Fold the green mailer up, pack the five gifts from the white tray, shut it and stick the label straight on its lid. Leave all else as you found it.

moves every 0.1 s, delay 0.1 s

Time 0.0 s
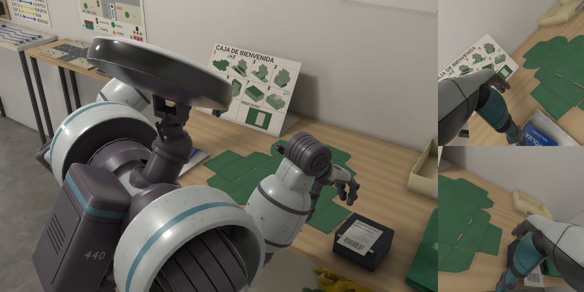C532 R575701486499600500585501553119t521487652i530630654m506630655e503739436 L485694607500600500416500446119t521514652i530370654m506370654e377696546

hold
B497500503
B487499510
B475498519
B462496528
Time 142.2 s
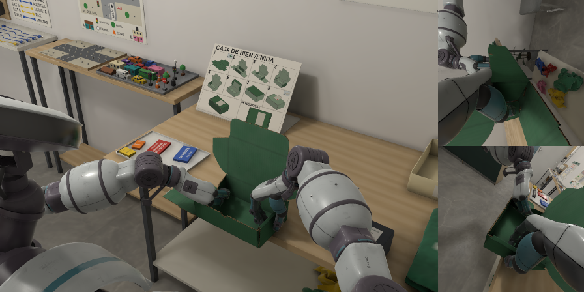C532 R539721492510599494426511566023t521539652i530581653m506584654e569669370 L501722530549557566420500560000t521450652i530432654m506433654e346711495

R502504499502508501500
R502505500502508501500t504521492i499490498m500492498
R502505500502509501500
R502505500502509501500
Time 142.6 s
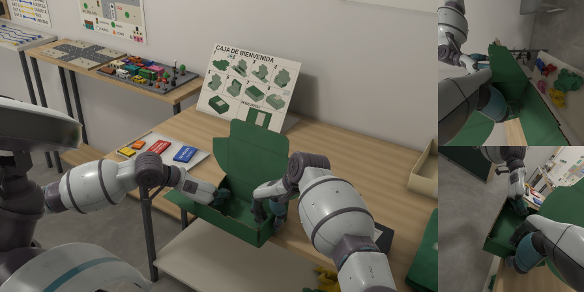C532 R538721492507600497433507574023t518540652i530580653m506585655e569671366 L501722530549557566420500560000t521450652i530432654m506433654e346711495

R502506500502509501500t507522492i499492498m500491497
R501506501502509500500
R501507501502509500500t510522493m499490497
R501507501502509501500
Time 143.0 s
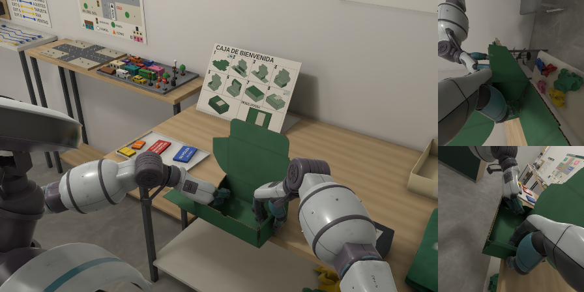C532 R538722492505600500441503581023t516540651i530579653m507587655e570672362 L501722530549557566420500560000t521450652i530432654m506433654e346711495

R501507501502509501500e502500490
Rt512522493i500494499m499488496
R501507501500504500500
Rt514522493
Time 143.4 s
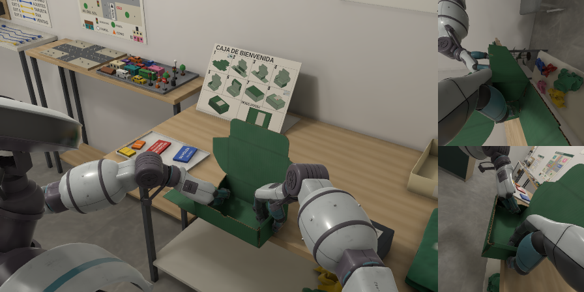C532 R538722492503600502448500585023t515540651i530578653m507587655e570672359 L501722530549557566420500560000t521450652i530432654m506433654e346711495

hold
Lt504485495i499511496m500505498
Rt515522493 Lt501495498i500504498m500502499
L500504502t500501500i500499500m500499500
Rt516522492i499495498
L500503502
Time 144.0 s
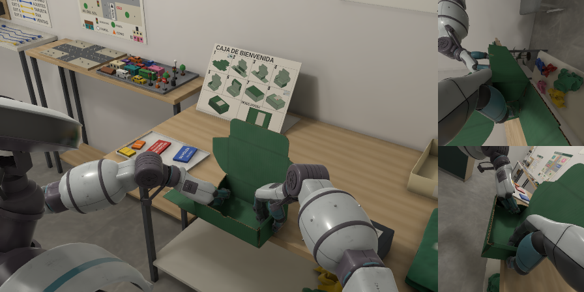C532 R538722492503600502448499585022t516540651i531578653m507587655e570672359 L501722530549557566420500560001t521452652i530430654m506432654e346711495

L500502501
Rt516523493 L499499501t501501500i500499500m500499500
L497487496t501505500i500495500m500494500
L494475492500500500500t501510500i500489500m500490500
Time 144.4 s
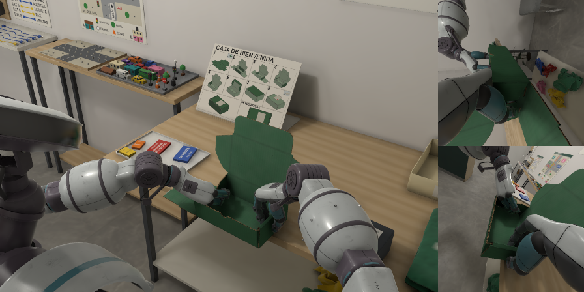C532 R538722492503600503448499585022t520540651i530579653m506586655e570672359 L500718529550557566420500560007t521455653i530428654m506429654e345710496

L496472490495496501500t500513500i500488500m500487500
L501477491489490502500t500502500i500497500m500498500
Rt510520493i499490498m500491497 L506483492483485502500t500501500i500498500m500499500
L509487493480482503500t500502500i500497500m500498500
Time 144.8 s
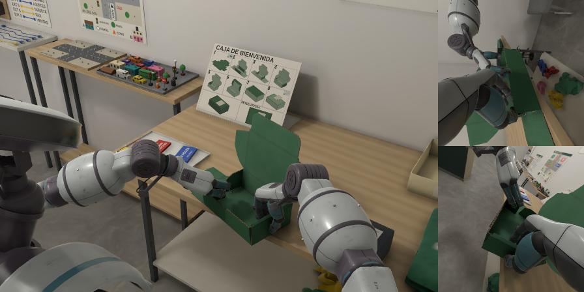C532 R538722492503600502449499586021t525541651i530581654m505584654e570672359 L499710524538569561412507547021t521463653i530420654m506422654e350711497

L510488494478480504500t500505500i500497500
L510489494477479504500t501503501i500500501m500498501
Rt508520493m500492497 L510490495476479504500
L510490495476479504500t501498500i499500500m500501500
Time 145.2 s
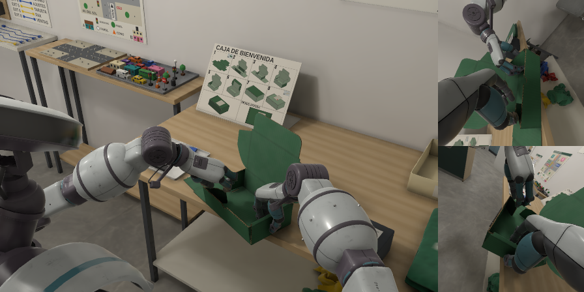C532 R539721492503600502449499586020t526541651i530582654m505582654e570672359 L502706521518589543402512516027t521467654i530419655m506419655e367713497

L510491496477479504500t501497500i500502500m500502500
Rt504519493i500488497m500496499 L509492496477480504500t500496500i500503500m500502500
L509494496478481503500t500497499i500503499
Rt502519493 L508497497480482503500t500492498i500505499m500503499
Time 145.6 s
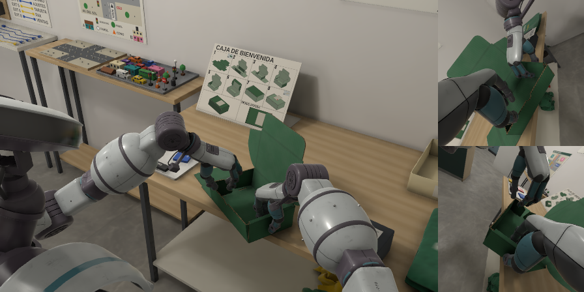C532 R539721492503600502449499586019t528542651i530582654m505581653e570672359 L505703518506598518401508488022t522463653i530421655m506421655e382713496

L506509498484485503500t500499500i500501500m500501500
L504519499488489502500t500497500i500502500m500502500
L503533499494494501500t500495499i500504499m500502499
Rt501519493m501496498 L501542500498498501500t500501500i500499500m501500500
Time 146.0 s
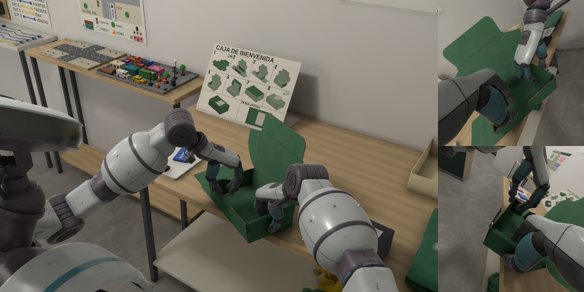C532 R538721492503600503450499586019t527542651i530582654m505581654e570672359 L506709516501600500405501470015t521459652i530425654m506424654e387716493

L501547501t500502501i500498501m500499500
L503552503
Rt499518493 L502529503
L500519500
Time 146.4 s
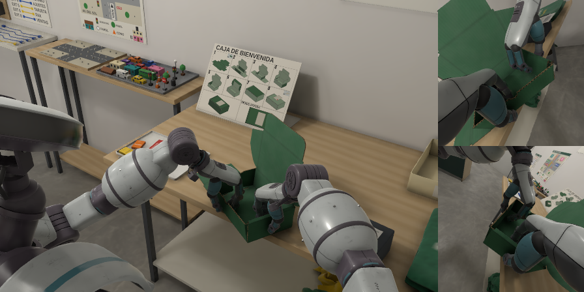C532 R538722492503600502450499586019t527542651i530582654m505581653e571672359 L506724516500600500405500470019t521462653i530423655m506422654e383722489

L499513499
Rt498518494
L499513500
hold
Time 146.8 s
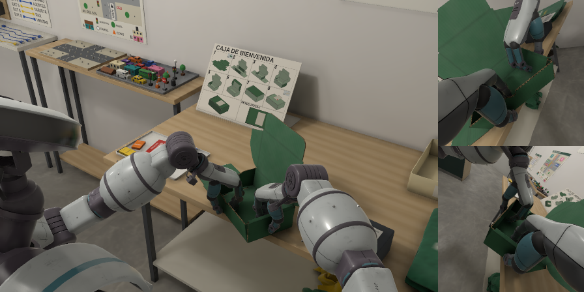C532 R538722492503600503450499587019t527542651i530582654m505581653e570672359 L507724516502600500405502470019t521462653i530423654m506422654e382723488

L499512500t500501500i500497500m500498500
R501505500 L499509500t500504500i500494500m500496500
R501503500t497518493m500497499 L500505500t500501500i500496501m500498500
L500500500t500504500i500493501m500495501
R501503500 L500493500t501502500
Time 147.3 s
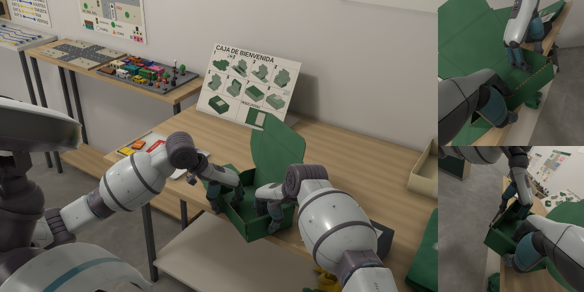C532 R538721492503600502450499587019t526542651i530582654m505581653e570672359 L506724516501600500405501470023t521464653i530421654m506420654e382722488

L499476500t500505500i500490501m500494500
Rt496518493 L499458500t500501500i500499500m500499500
L499450500t500504500i500499500m500497500
R501503500499499499500 L500454499500501500500t500502500i500502500m500499500
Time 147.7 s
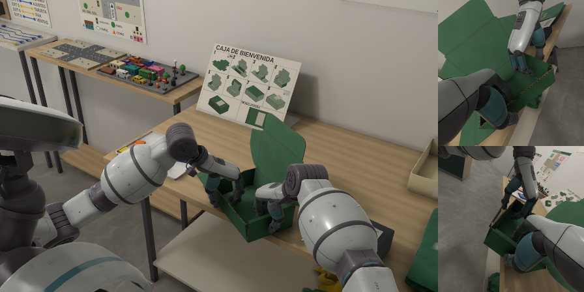C532 R538721492503600502450500587019t526542651i529582654m505581653e570672359 L506710516500600500404500470033t521468653i530414655m506415655e387717493

R502503501499495499500t495517493 L505470501500506500500t500505500i500497500m500496500
R504503502499491500500 L510488503500510501500t500507500i500494500m500494500
R505503503499489500500 L509498503499508501500
R505503503499488500500
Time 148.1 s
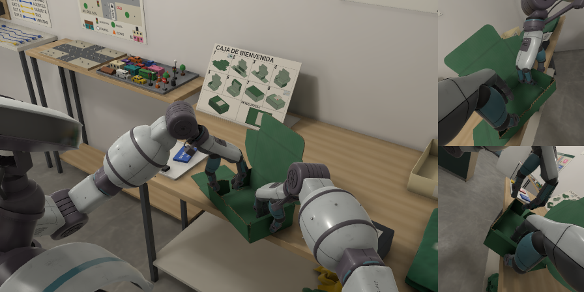C532 R539722492503600502443500582019t524542651i529582654m505582653e570672361 L508702516500600500402500479043t521473653i530410655m506410655e392711497

R504502503499488499500
R504503503499488499500 L500501499
R504503503499488500500
R505502503499489500500
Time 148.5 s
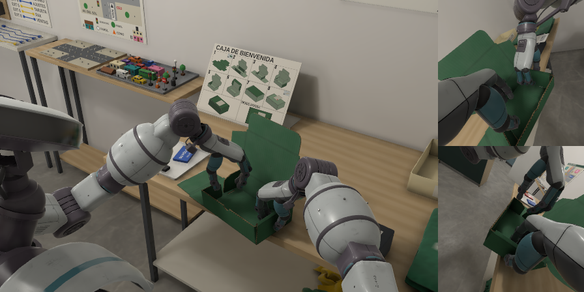C532 R541722494502600503429499570019t524542651i529582654m505582653e569673365 L508702516500600500402500481047t521476653i530408655m506408655e392712496

R505502503499489499500t496517494m501496499
R505502503499489499500t496519494i501486496m501494499
R504502503499488500500
R505502503499489499500
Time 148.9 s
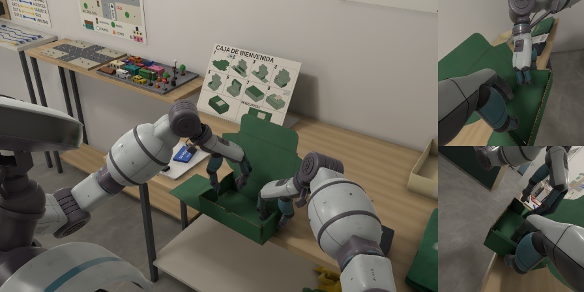C532 R543721495502600504420499560019t523542651i530581654m506582653e568673370 L509702516500600500402500480047t521476653i530408655m506408655e392712496

R503503502499493499500
hold
hold
hold
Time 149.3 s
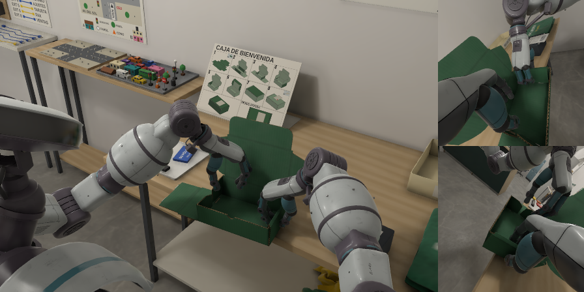C532 R544721495502600503416500554018t522542651i531580654m506582654e567673372 L509702516500600500402500480047t521476653i530408655m506408655e392712496

hold
hold
L500499500
hold
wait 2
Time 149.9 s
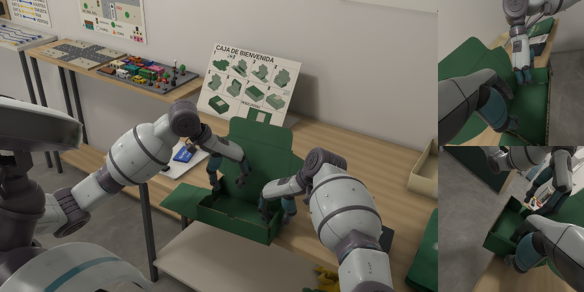C532 R544721495502600503416500554018t522542651i531580654m506582654e567673372 L508702516500600500402500480047t521476653i530408655m506408655e392711496

R500503499499502500500e502497497 L500502501
R500503498499504500500 L500503501
R499503498500505500500 L500503500
R499503497500505500500 L500503500
R499503497499506500500t500520493i499489497m500492498 L500503500
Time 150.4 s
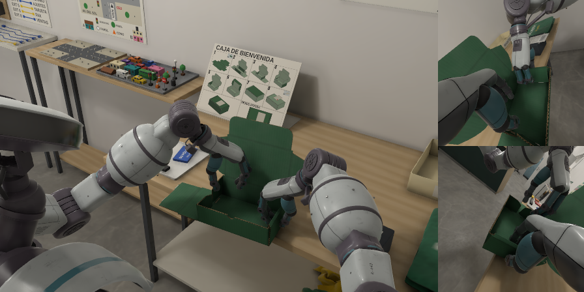C532 R544721495502600504419500559018t520542651i531580654m506583654e568672370 L508703516500600500402500480047t521476653i530408655m506408655e391712496

R500503497499506500500 L500505500
L500513500
L500524500
Rt503520493 L500535500
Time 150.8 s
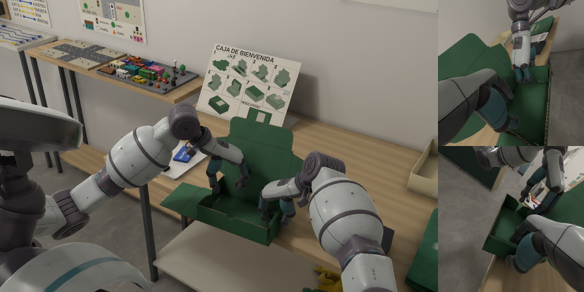C532 R544721494502600503422499563018t519543651i530579654m505583654e568672368 L508708516500600500402500481047t521476653i530408655m506408655e390714495

L500541501
L500536501
L500527501
L500521500
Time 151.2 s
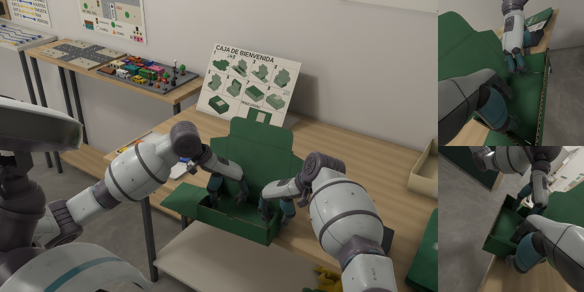C532 R544721494502600503422499563018t519543651i530579654m505583654e568672368 L508722516500600499402500481047t521476653i530408655m506408655e385720490

Rt504520493 L500518500
L500512500
R500503500
hold
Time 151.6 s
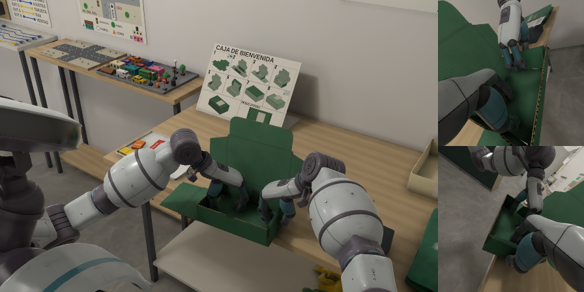C532 R543721494502600503422500563018t519542651i530579654m505583654e568673368 L508724516500600500402500481048t521476653i530409655m506408655e385721490

L500512500500500500500t501499500
hold
Rt505520493m500491497 Lt502499500
R500503500499503499500 Lm500499500
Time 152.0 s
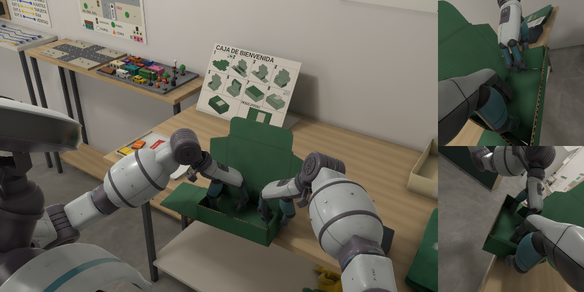C532 R543721494502600503422500563018t519542651i530579654m505583654e568673368 L508724516500600500402500481048t521477653i530409655m506408654e385721490

R499502499499505500500t505519493i500490497 Li500499500
R499502498499507500500t505517495i500492498m500492498
R499502498500507500500t504512497i500495499m500494499 Lt502498500
R499502499500507500500t502504499i500498500m500498500
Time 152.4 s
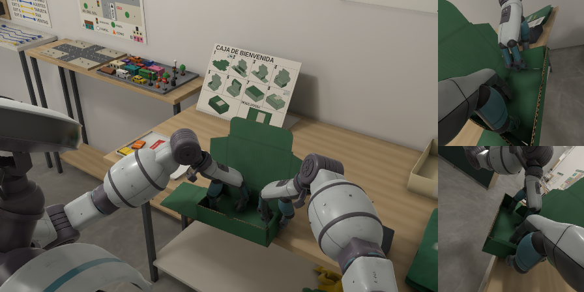C532 R543721493503600503428499569019t518541652i530579654m505584655e569672366 L508724516501600500402501481048t520477653i530409654m506408654e385721490

R499502498499507500500t501501500i500501500m500499500 Lt503497501i500498501
R499502498499507500500t501500500m500499500
R499502498499507500500t502502499i500500499m500498499
R499503498500508500500t502502499m500498499
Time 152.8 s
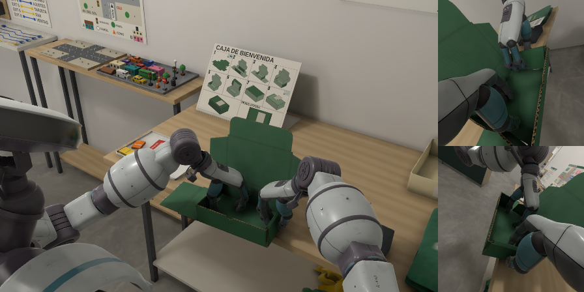C532 R542721493503600503434500575023t517539652i530580654m505586655e570672363 L508724516501600500402501481048t521476654i530409655m506408654e385721490

R498503497500509500500t502501499i500501500m500498499e503497490 Lt503497500
R498503495500511499500t503498500i500505501m500502499
R497502495500513499500t504497500i500504501m501499499 Lt504497500
R496503494500514499500t504491501i500507501m501501499 Li500497501
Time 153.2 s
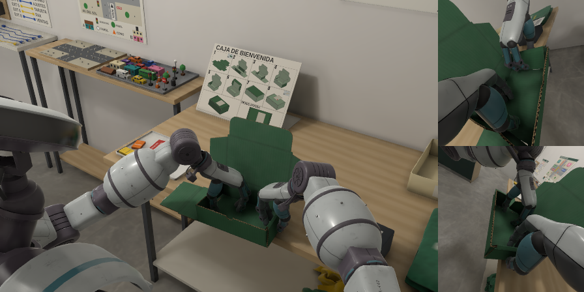C532 R540721491505600503448500585031t519536652i530583654m505591655e571671359 L508724516501600500402501481048t521476654i530409655m506408654e384721490

R496503494501515499500t504492501i500503500m501498499 Li499497500
R496503494501515499500t504489501i500506500m500501499
R496502494501515499500t501495501m500499499e503496489 Lt504497499
R496503494500513499500t499495500i500507500m500502498
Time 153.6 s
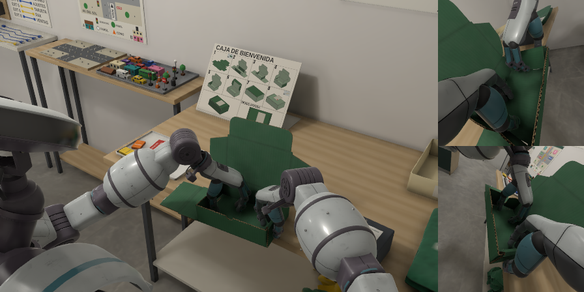C532 R538721488507600503467500594047t523526653i530589654m506596655e572671354 L508724516501600500402501481048t521476653i530408654m506408654e384721490

R496503495500512498500i499504500
R496503495500511498500t499495500i499506500m500502499 Lm500500501
R495503495501511498500
R494503495501512499500t501493500i500506500m500503500
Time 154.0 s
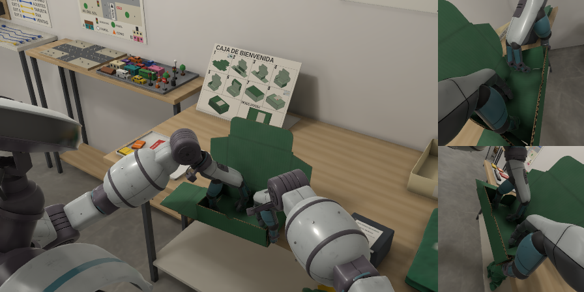C532 R536722486510599502480500598056t520521653i529595654m506600654e572671352 L508724516501600500402501481048t521477653i530408654m506408654e385721490

R493504497500514499500t501490500i500508500m500506500 Lt504496501
R490504501499518498500t502487500i500510500m500509500
R488503505500522498500t503485499i500511500m500512499
R488503506500523498500t501490500i500511500m500515500 Li500498501m500501500
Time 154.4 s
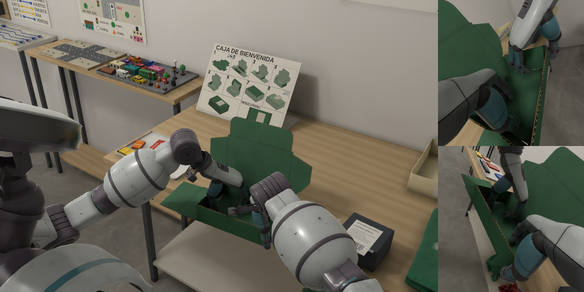C532 R532723486512599499509500600084t522505653i529608654m506612653e570675355 L508724516500600500402500481048t521476654i529408654m506408655e385721490

R491503504500521498500t500492500i500511500m499516499e494508520
R498503502500513498500t499493500i500511500m499516499 Lt504496500
R506504499t499493500i500508500m499514499
R510504496 Lm500499500
